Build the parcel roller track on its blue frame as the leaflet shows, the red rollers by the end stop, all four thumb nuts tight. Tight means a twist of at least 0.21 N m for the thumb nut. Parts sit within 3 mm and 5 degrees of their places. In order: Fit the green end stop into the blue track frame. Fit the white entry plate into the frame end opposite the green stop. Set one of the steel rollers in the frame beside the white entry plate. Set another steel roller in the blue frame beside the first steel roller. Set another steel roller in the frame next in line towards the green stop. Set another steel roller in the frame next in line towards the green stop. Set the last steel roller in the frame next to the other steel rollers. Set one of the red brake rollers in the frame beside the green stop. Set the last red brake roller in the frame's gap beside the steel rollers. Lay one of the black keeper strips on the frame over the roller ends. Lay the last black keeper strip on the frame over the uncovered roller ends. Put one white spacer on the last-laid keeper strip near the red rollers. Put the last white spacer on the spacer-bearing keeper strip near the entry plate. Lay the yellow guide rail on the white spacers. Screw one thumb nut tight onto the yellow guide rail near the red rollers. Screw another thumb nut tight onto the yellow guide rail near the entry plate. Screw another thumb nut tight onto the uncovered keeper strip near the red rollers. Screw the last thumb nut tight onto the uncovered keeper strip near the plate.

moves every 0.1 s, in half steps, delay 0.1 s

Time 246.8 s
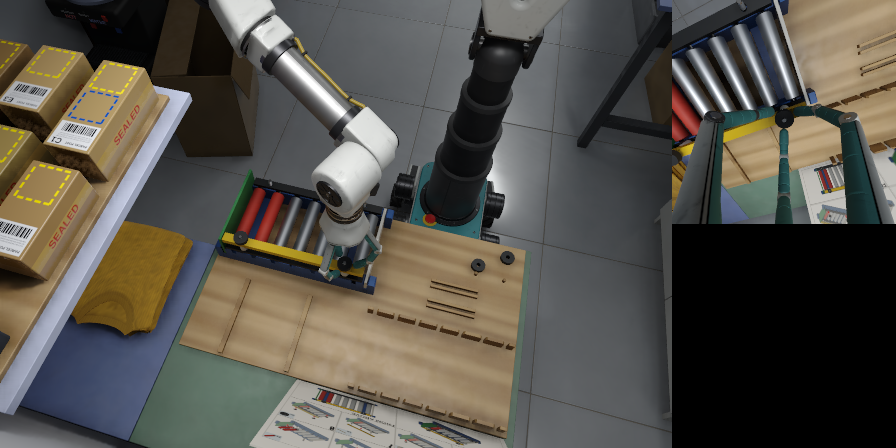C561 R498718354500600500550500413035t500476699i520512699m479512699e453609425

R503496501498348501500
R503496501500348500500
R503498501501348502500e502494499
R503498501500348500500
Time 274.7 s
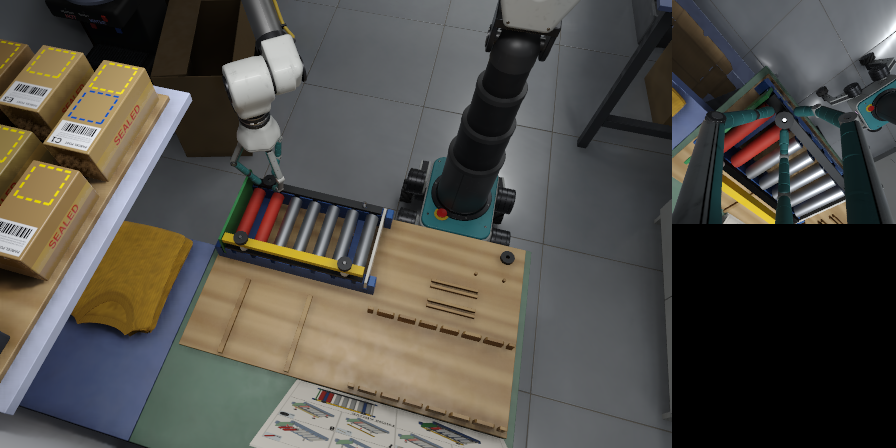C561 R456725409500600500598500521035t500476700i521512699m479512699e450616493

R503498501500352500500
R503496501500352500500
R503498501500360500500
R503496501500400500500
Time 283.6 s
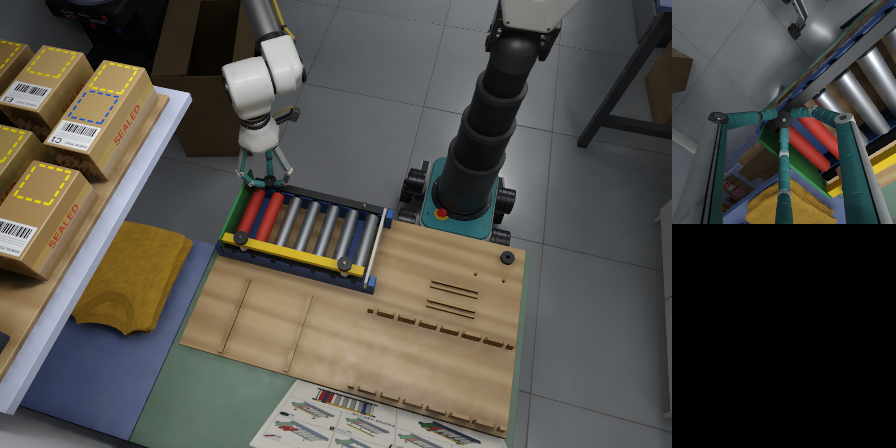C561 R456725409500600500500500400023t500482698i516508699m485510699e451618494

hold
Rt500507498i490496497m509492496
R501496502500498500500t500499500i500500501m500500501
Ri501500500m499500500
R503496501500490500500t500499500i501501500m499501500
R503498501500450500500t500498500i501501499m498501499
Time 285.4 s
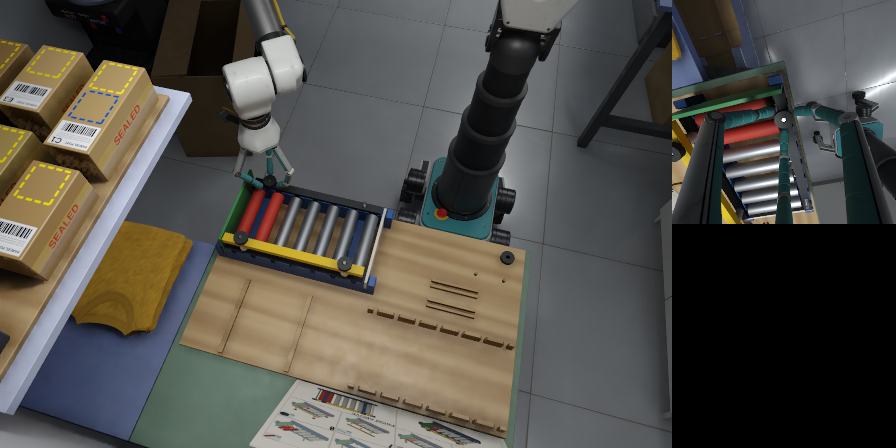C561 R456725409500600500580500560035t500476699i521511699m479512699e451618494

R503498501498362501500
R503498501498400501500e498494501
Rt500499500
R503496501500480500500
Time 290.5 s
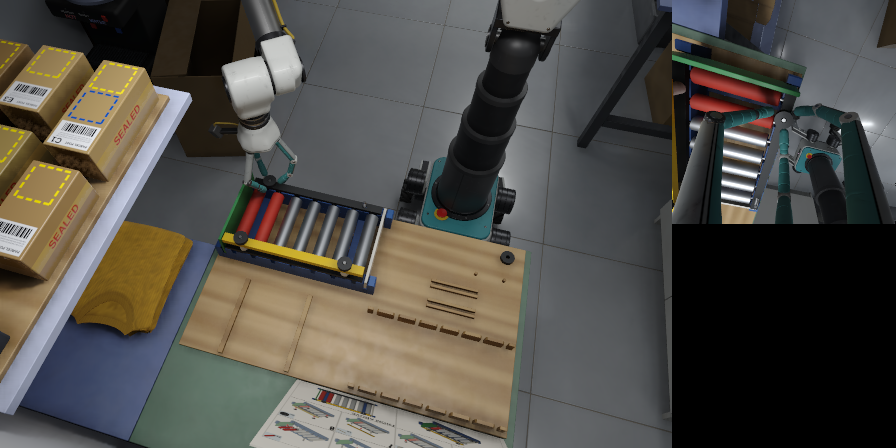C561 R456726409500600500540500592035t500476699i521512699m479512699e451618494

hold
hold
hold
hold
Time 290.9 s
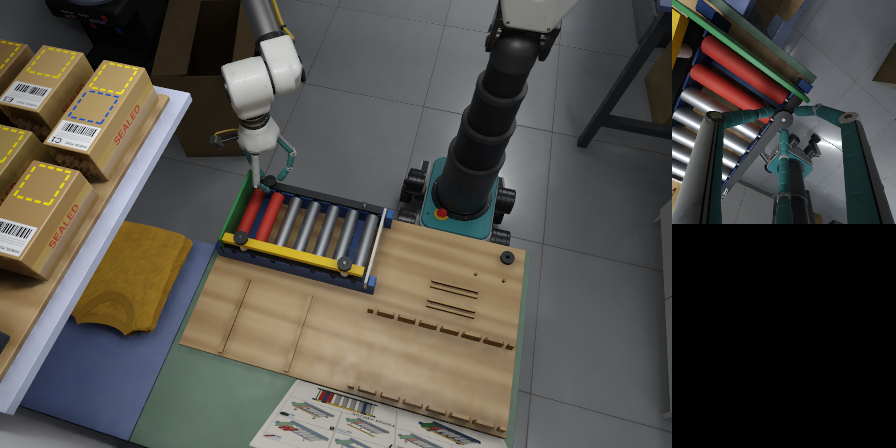C561 R456725409500600500517500599035t500476699i521512699m479512699e451618494

Rt500504500i497498500m504498500
hold
R503498503498502501500t500504500i497498500m504498500
R503498503498510501500t500504500i497498500m500499500
R503498503500548500500t500499500i501500500m500499500
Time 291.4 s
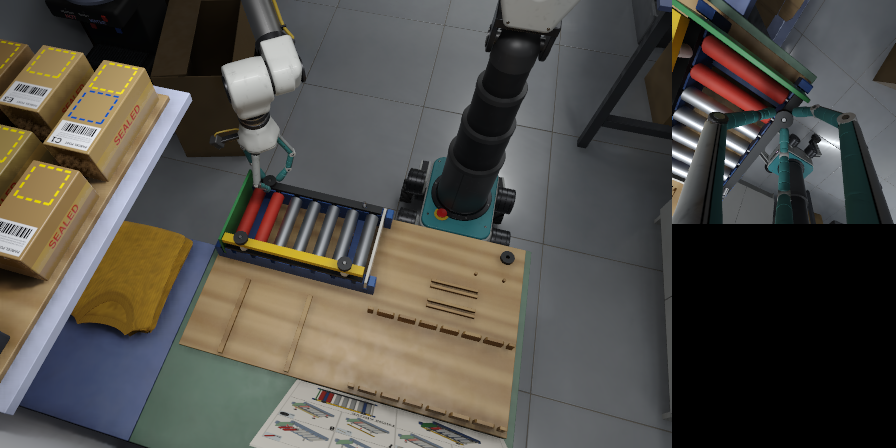C561 R456725409500600499518500598028t500480699i518511699m482511699e451618494

R503498501500592500500t500504499i495497499m506496498
R503498501500626500500t500507498i492496498m510494497
R503498501500640500500t500509497i491495497m510494496
R503498501500644500500t500509497i489496496m511492496
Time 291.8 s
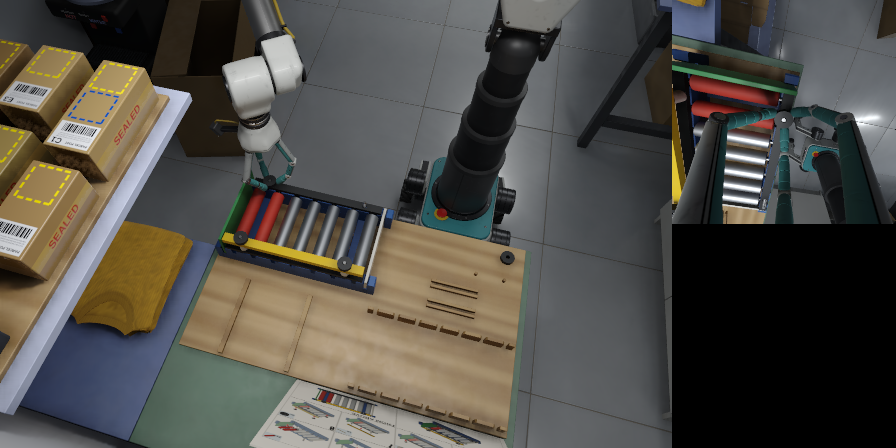C561 R456726409500600499564501577024t500481699i517508699m484510699e451618494

R503498501502644499500t500510497i487495496m513491495
R503496501500644500500t500510497i486495495m513490495
R503496501500644500500t500512497i484494495m515488494
R503496501500644500500
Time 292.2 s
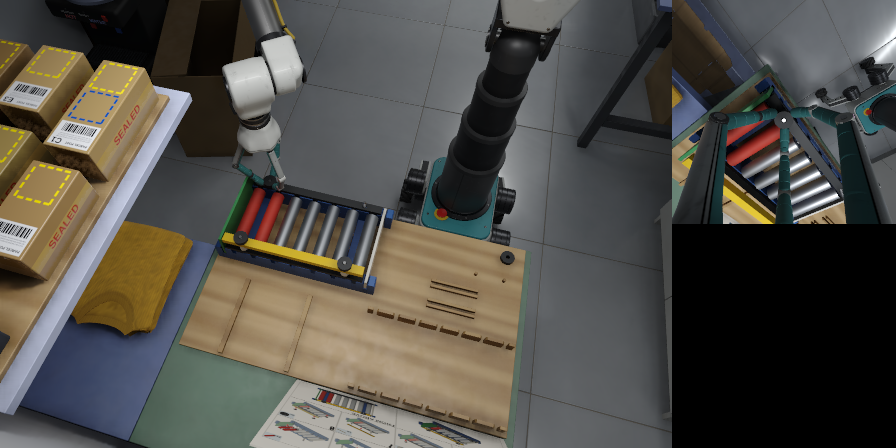C561 R456726409500600500600500505023t500482699i516508698m485510699e451618494

R503496501500644500500t500512496i483493494m517488493
R503496501500644500500t500513495i482493493m518487492
R503496501500644500500i481493493
R503496501500646500500m519486492
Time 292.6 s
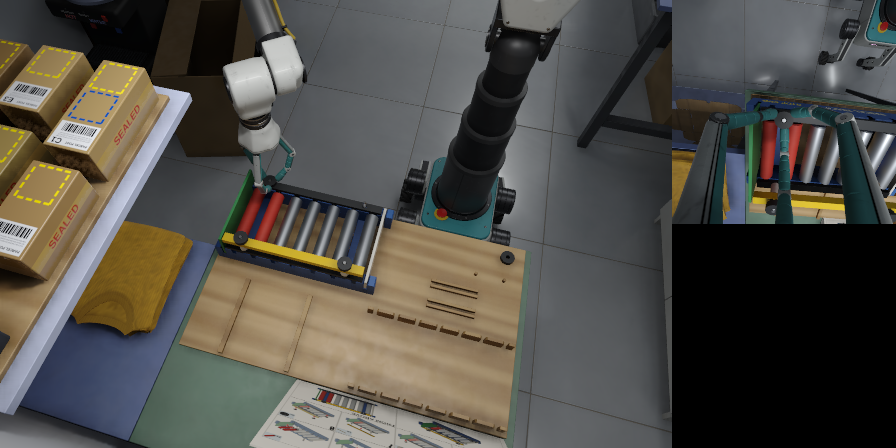C561 R456726409500600500571500430023t500483698i516508698m485510699e451619494

R502496499500638500500t500513496
R503496501500598500500
R501496502500554500500
hold
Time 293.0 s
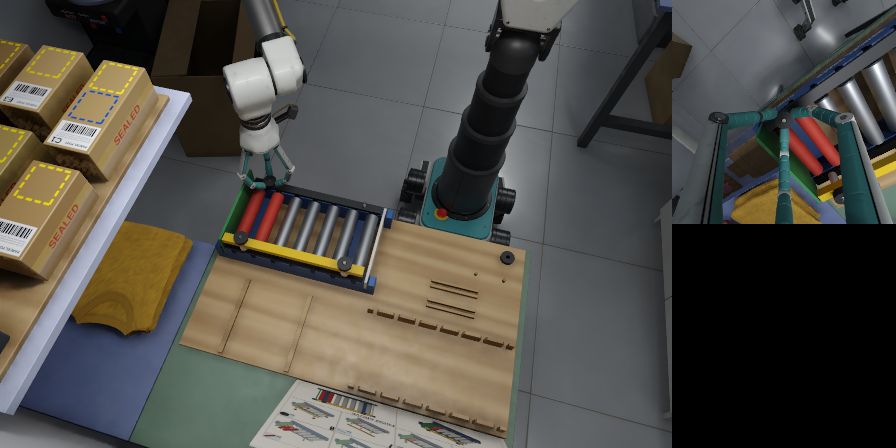C561 R456726409500600500509500400023t500483698i516508698m485510699e451619494

hold
Ri480493493m518485492
hold
Rt500507498i490497497m509493497
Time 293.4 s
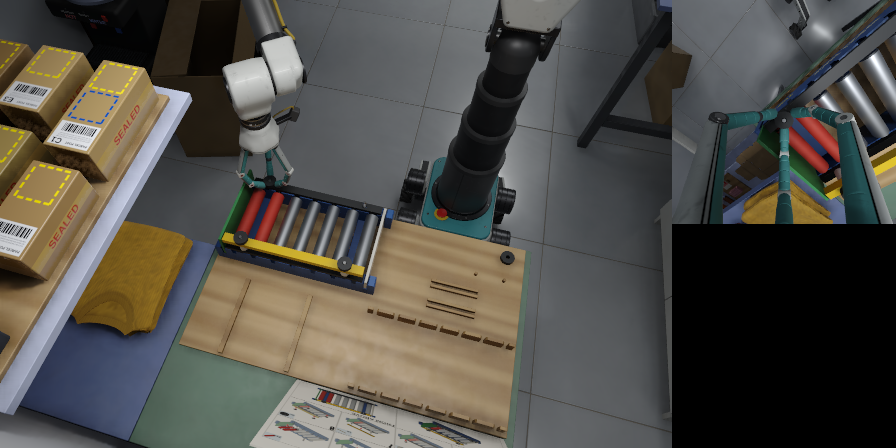C561 R456726409500600500504500400023t500483698i516509698m485509699e451619494

Rt500501500i500499500m501500500
R501496502500498500500t500499500i501500500m499501500
Rt500498500i501500500
R503498501500472500500t500498500i501501500m498501500
R503498501500428500500t500498500i501501500
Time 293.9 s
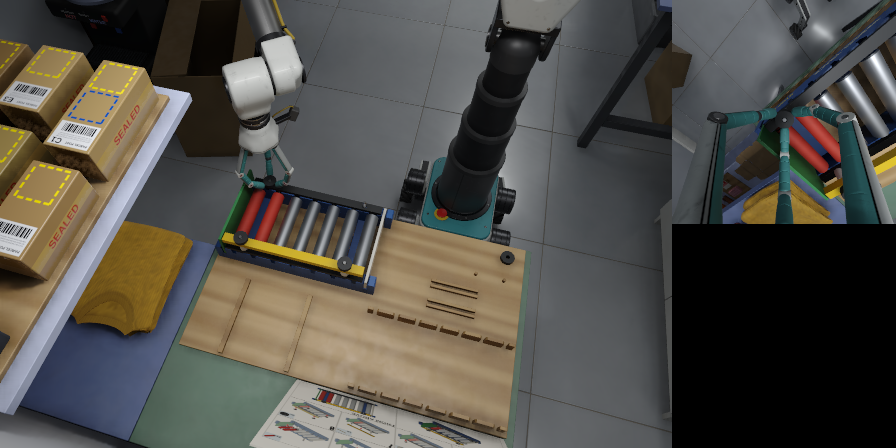C561 R456726409500600500505500400027t500480698i518510699m483511699e451619494

R504498500500388500500
R504498500500366500500m498501500
R504498500501360502500t500498500i501501500m498501500
R503498501501356502500i502501500m498500500
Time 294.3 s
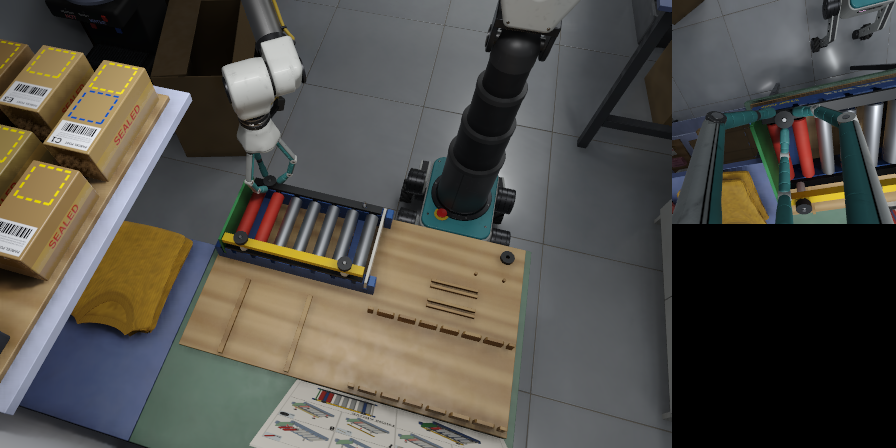C561 R456726409500600500561500421031t500479699i519510699m481512699e451619494

R503498501500356500500t500498501
R503498501500356500500e498492501
R503498503500356500500t500499501i500501501m499500501
R503496501500356500500
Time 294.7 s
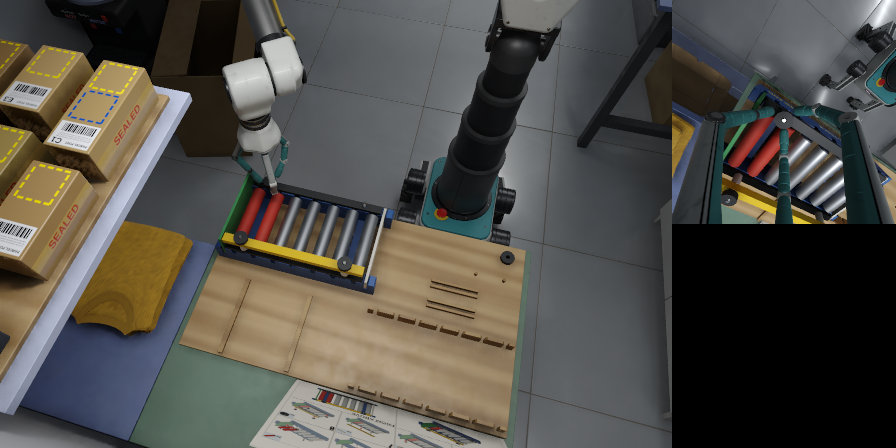C561 R456726409500600500600500492034t500476699i521511699m480512699e451619494

R503496503500356500500m499500500
R503496501500356500500
R503496501498356501500
R503498501498356501500
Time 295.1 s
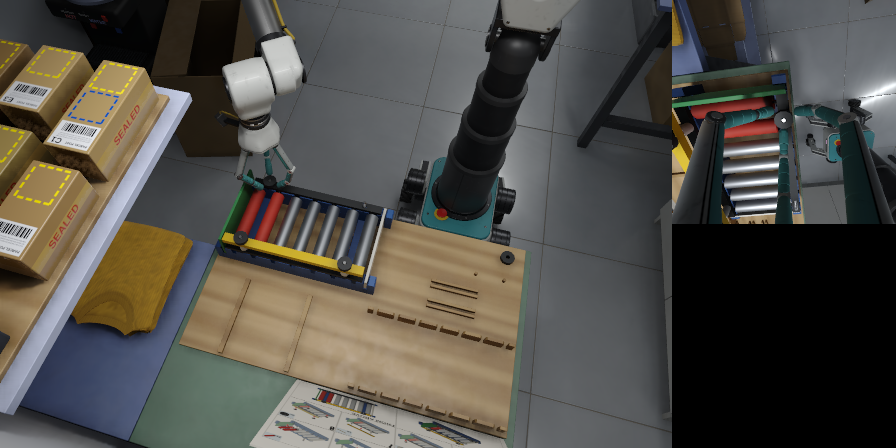C561 R456726409500600500573500568035t500476700i521512700m479512699e451618494

R503498501498380501500
R503498501500424500500
hold
hold
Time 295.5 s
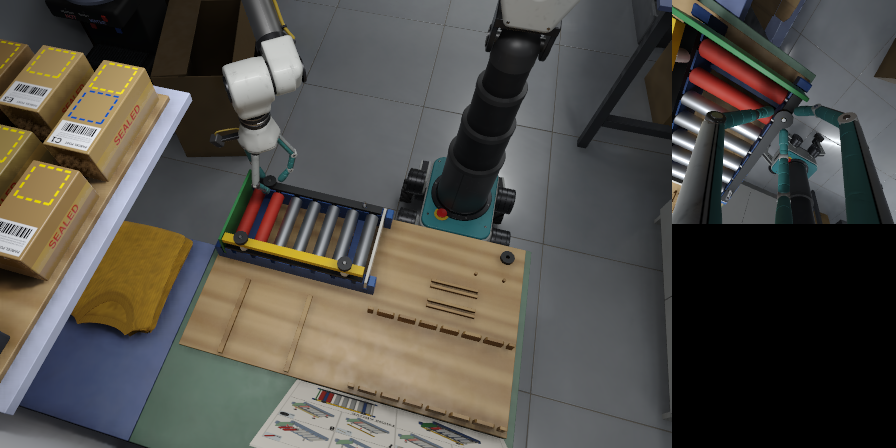C561 R456726409500600500519500598035t500476700i521512700m479512699e451618494

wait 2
Rt500503500i497498500m502499500
Rt500506500i495497500m504498500
R503496501500502500500i495497500m504498500
R503496501500510500500t500504500m504498500
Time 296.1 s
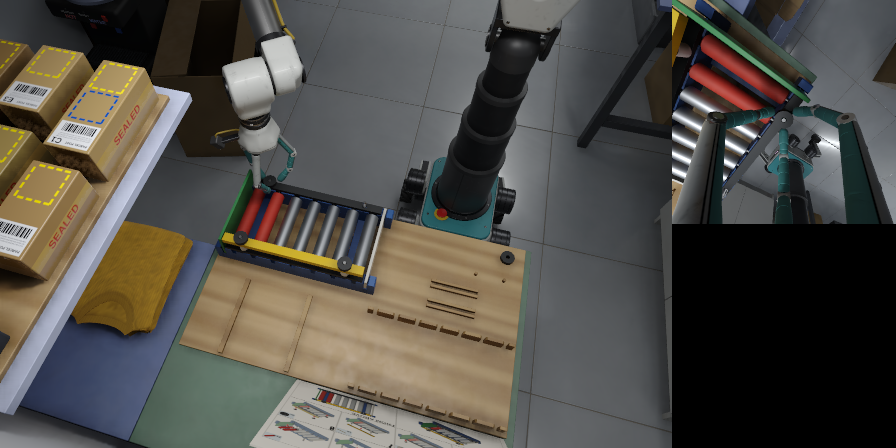C561 R456726409500600500517500599030t500479700i518511700m480511699e451618494

R503496501500548500500t500503499i495497498m503498499
R503498501500592500500t500508497i490494496m508495497
R503498501500626500500t500511496i486492494m512492495
R503498501501640502500
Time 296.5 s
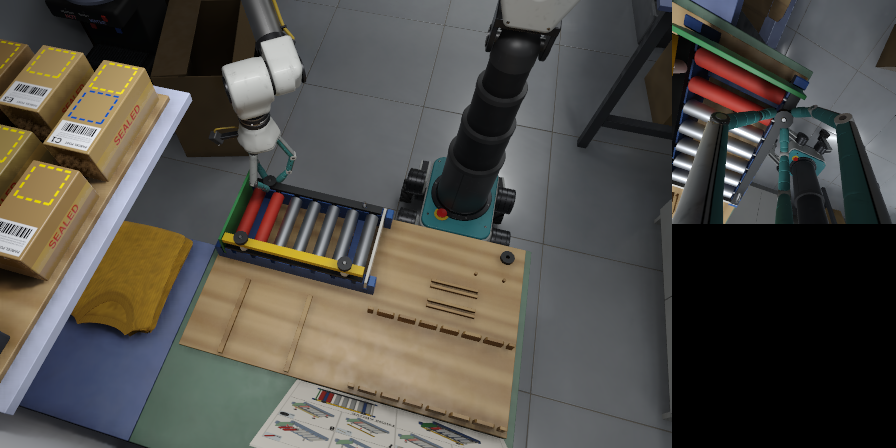C561 R456726409500600500539500592025t500481700i516509700m483510699e451618494

R503496501501642502500t500511497i485492495m512491496
R503496501501644502500t500511496m512490495
R503496501500644500500t500512496i484491494m514490495
R503496501500644500500t500513495i483490493m515489494
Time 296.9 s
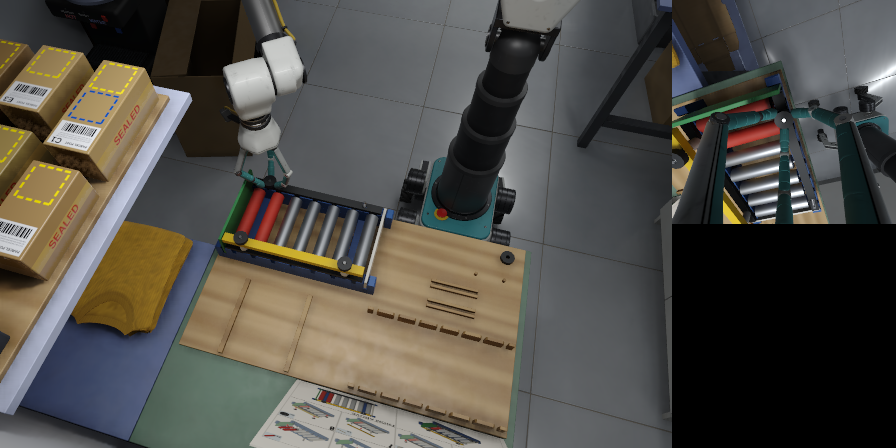C561 R456726409500600500593500536023t500482699i515509699m484510699e451619494

R503496501500644500500i482489493m515488494
R503496501500644500500t500514496
R503496501500646500500
R501496502500646500500i481489492m516487493e498496496
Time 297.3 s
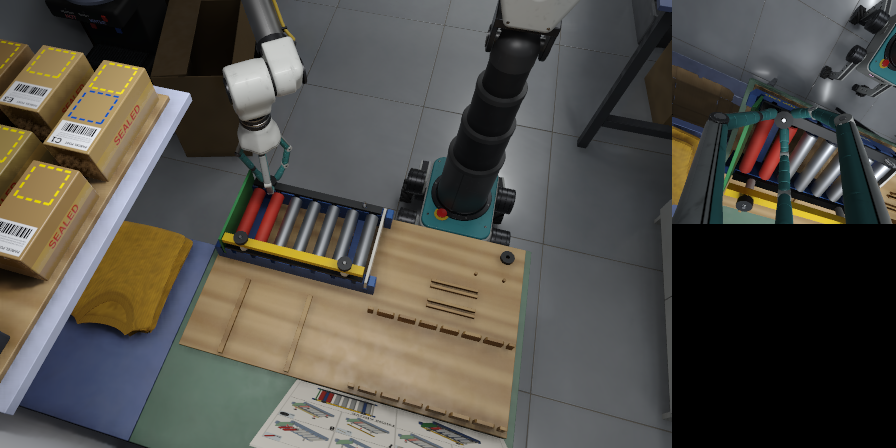C561 R456726409500600500589500455023t500482698i515509699m484510699e451619494

R501496502500646500500t500515495i480488492m517487493
R501496502500636500500
R503496501500598500500
R503496501500554500500
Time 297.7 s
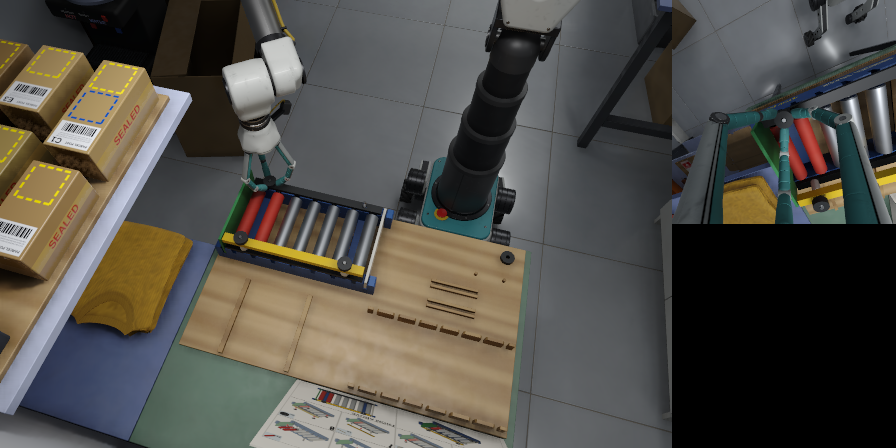C561 R456726409500600500527500404023t500482699i515509699m484510699e451619494

hold
hold
hold
hold
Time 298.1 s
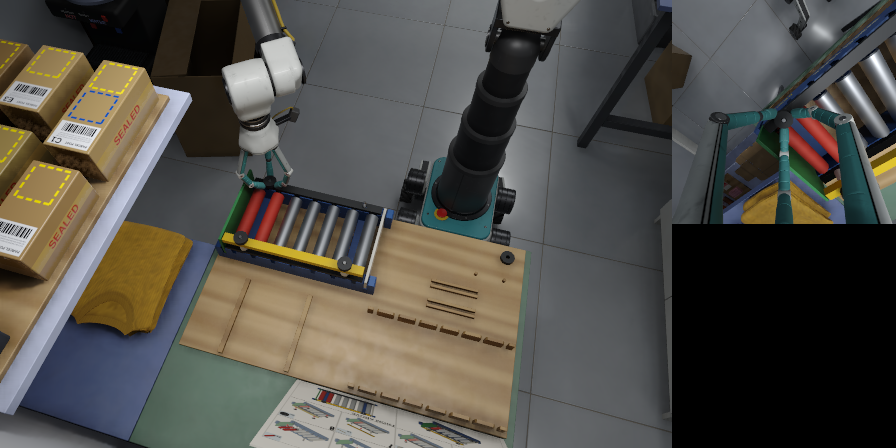C561 R456726408500600500504500400023t500482699i515509699m484510699e451619494

Rt500508498i490494497m508493497
R502496504501498502500t500501500i500500501m500500501
Rt500499500i501500500m499500500
R503496501500490500500t500498500i501501500m499501500
R503498501500452500500t500498499i501501499m498501499
R503498501500408500500t500497499i502501499m498501499
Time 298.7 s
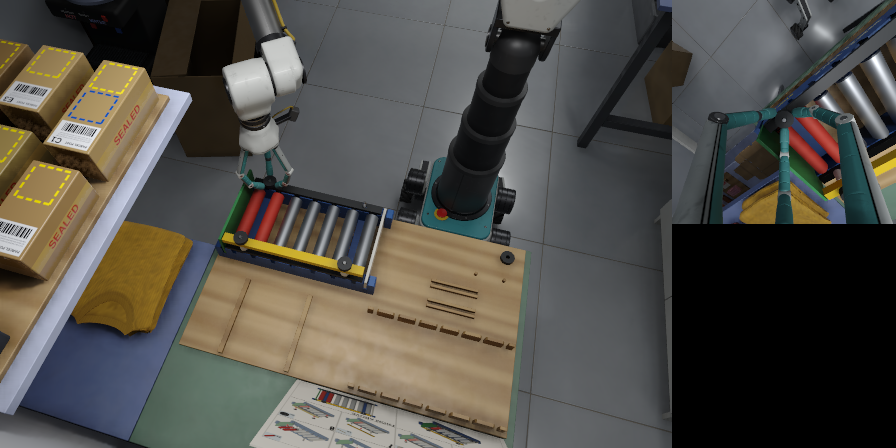C561 R456726409500600500507500400028t500480699i517511700m483511699e451619494

R503498503500374500500t500498500m498501500
R503496503500362500500
R503496501500358500500t500499501i502501501
R503496501500356500500t500499500i502501500m499500500
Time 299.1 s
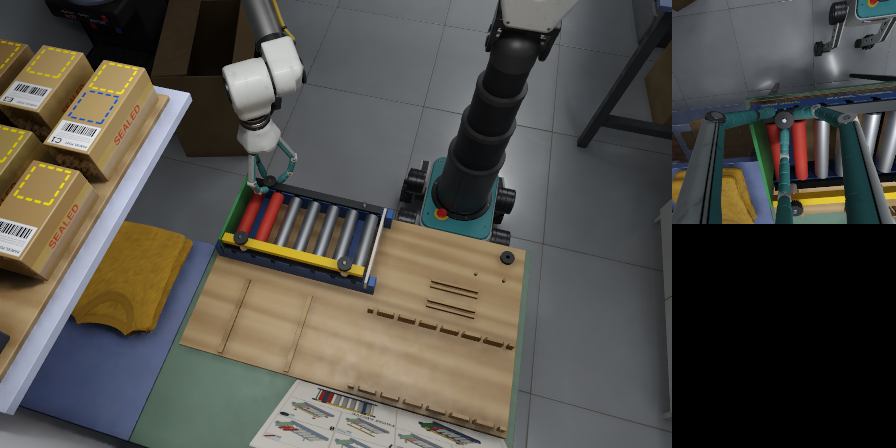C561 R456726409500600500569500428032t500478699i519512699m481512699e451619494

R503496501500356500500t500498500
R503498501498356501500i501500500m499500500
R503498501498356501500t500499501m499500501
R503498501498354501500
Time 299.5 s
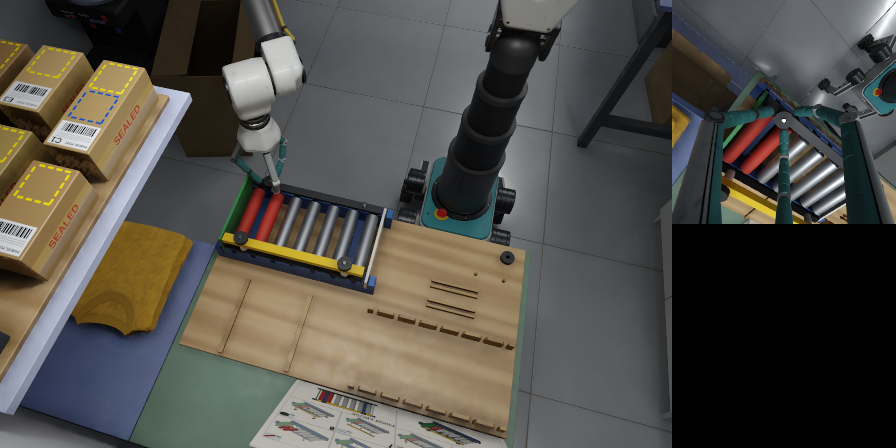C561 R456726409500600500600500502035t500476699i521513699m480512699e451619494

R503496501501354502500
R503496501501356502500
R503496501500356500500
R503498501500364500500
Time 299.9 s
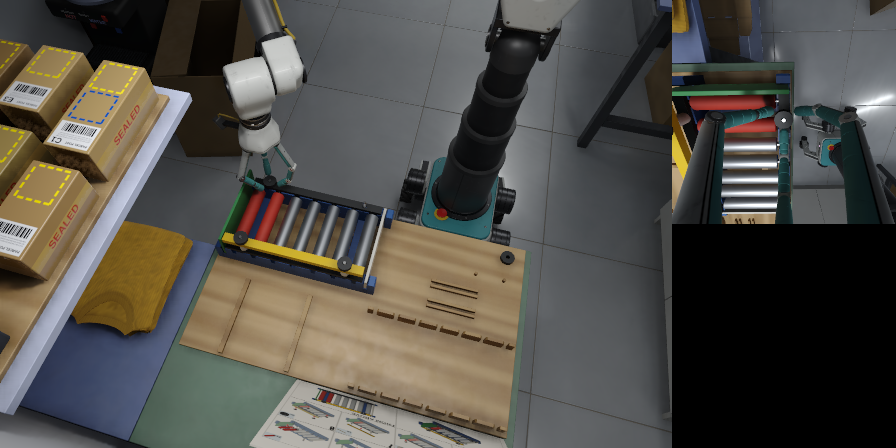C561 R456726409500600500565500576036t500476700i521512699m479512700e451619494

R503498501500402500500
R503498501500446500500
hold
hold
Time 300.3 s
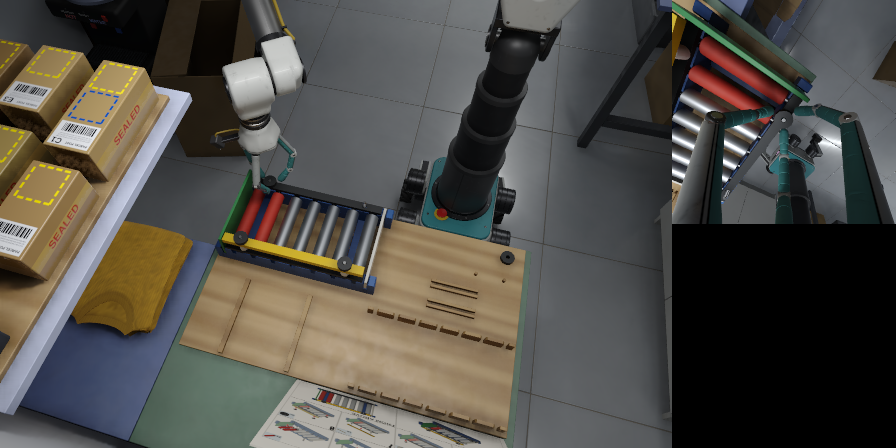C561 R456726409500600500518500598036t500476700i521512699m479512700e451619494

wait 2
Rt500506500i496497500m505497500
R503496501498502501500
Rt500506500i496497500m505497500
R503496501500510500500t500503499i498499499m503498499
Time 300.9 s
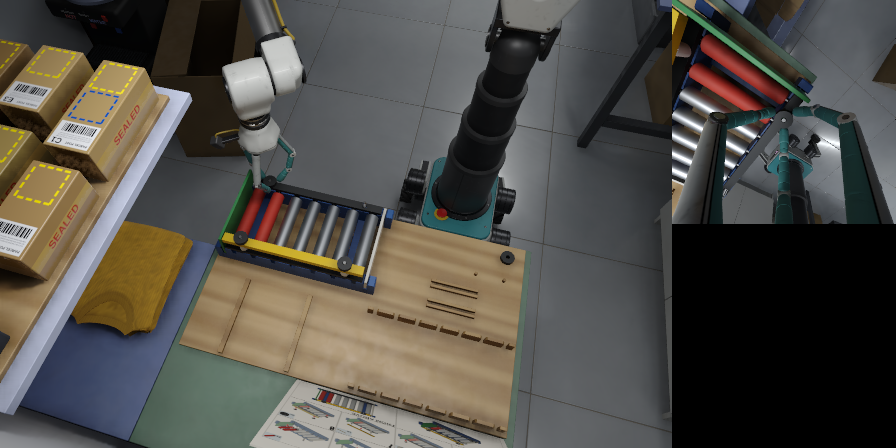C561 R456726409500600500517500599028t500480700i518510699m482510700e451619494

R503498501500548500500t500507498i493496498m508495497
R503498501500592500500t500508497i492496497m510494496
R501498502500626500500t500509497i489495497m511493496
R502496504500640500500t500511496i487493495m513492495
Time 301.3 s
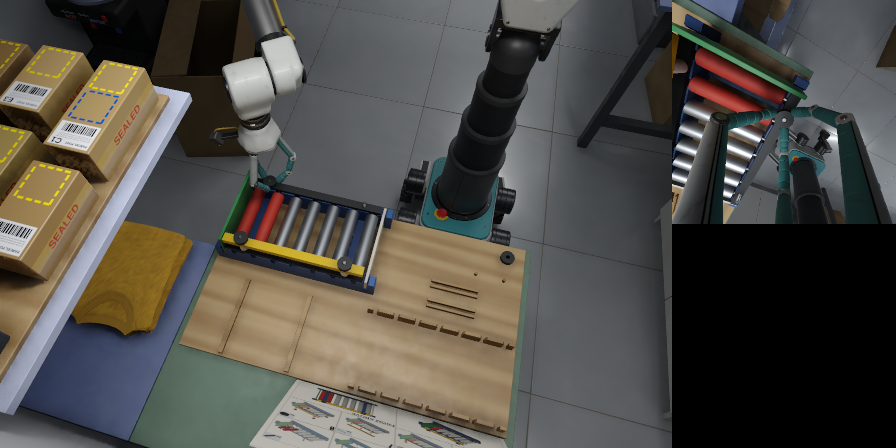C561 R456726408500600499539500592024t500481700i517509699m484510699e451619494

R502496504500644500500
R503496503500644500500
R503496503500644500500t500512496i486492495m516491494
R503496503500644500500t500514496i483490494m518490493
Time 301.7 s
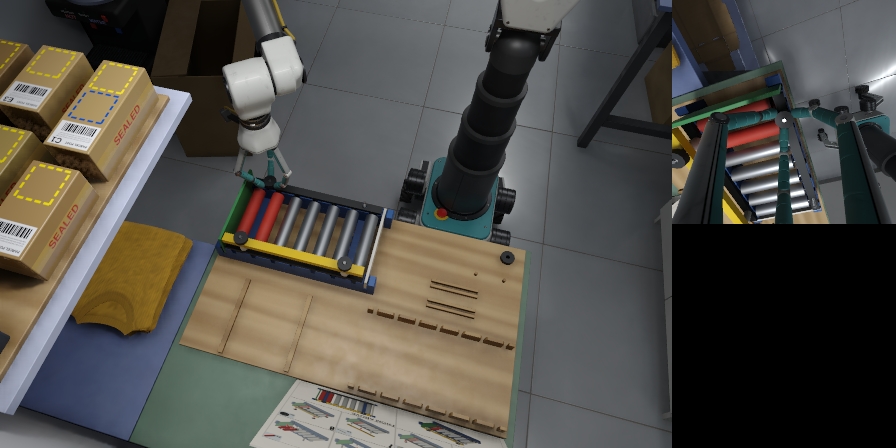C561 R456726408500600499594500535023t500482699i516509699m484509699e451619494

R503496503502644499500t500516495i481489493m520489492
R503496503502644499500
R503496501500644500500t500515495
R504496500500644500500
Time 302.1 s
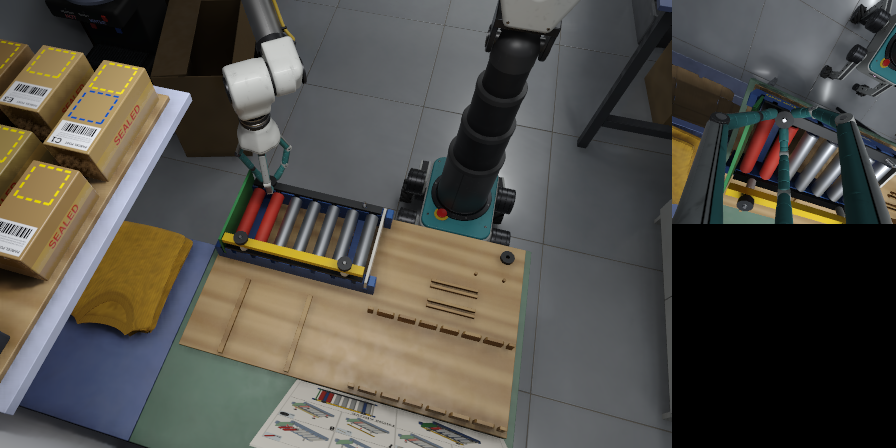C561 R456726409500600500589500455023t500483699i516509699m484509699e451619494

R504496500500646500500
R504496500500638500500t500512496i484491494m516490494
R504496500500598500500t500514496i482489493m519489493
R503496501500554500500t500512496i484491494m516491494
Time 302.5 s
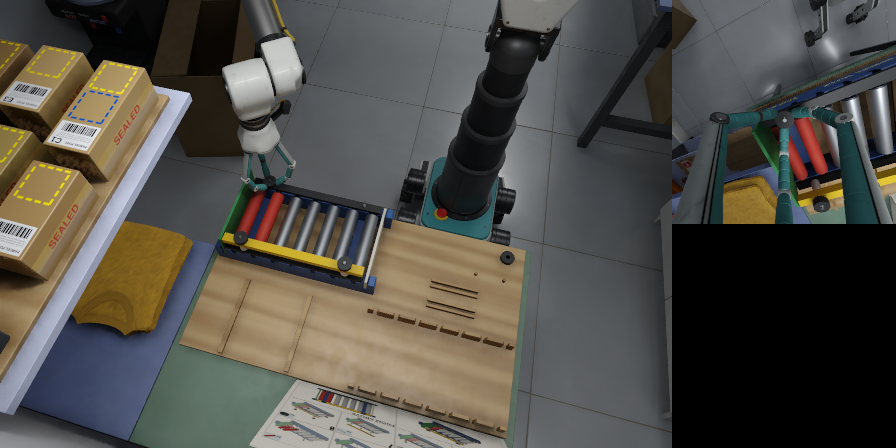C561 R456726409500600500527500404023t500483699i516509699m485509699e451620494

Rt500510497i487493495m513493495
hold
hold
hold
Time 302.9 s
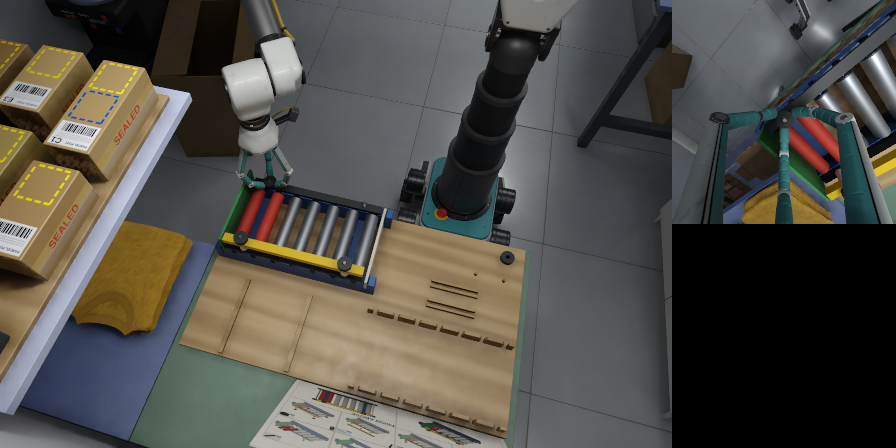C561 R456726409500600500504500400023t500482699i517509699m485509699e451620494

R504496500t500505499i493496498m507496498
R504496500500498500500t500499500i499500500m500500501
Ri501500500m499500500
R503496501500490500500t500499500i501501500m499501500
R503498501500456500500t500499500i502501500m499501499
R503498501500416500500t500498500i503502500m498502500
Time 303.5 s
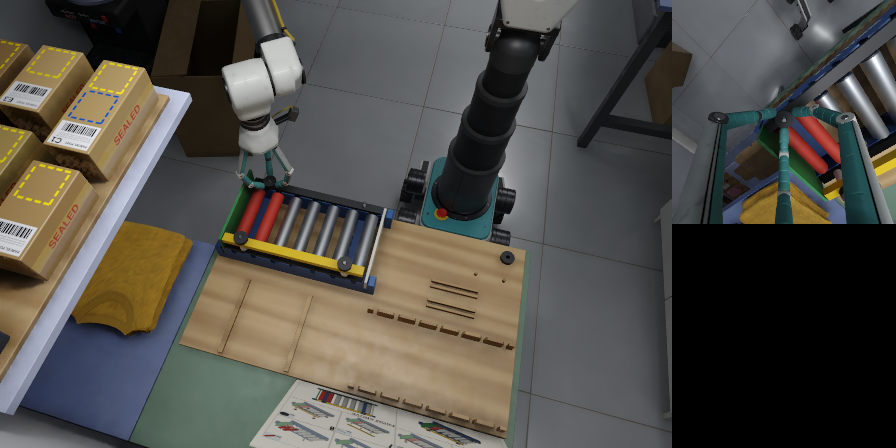C561 R456726409500600500507500400027t500480699i518510699m483510700e451620494

R503498501500386500500t500497500i502501500
R503496501500374500500m499501500
R503496501498370501500m498501500
R503496501498376501500t500499500i501501500
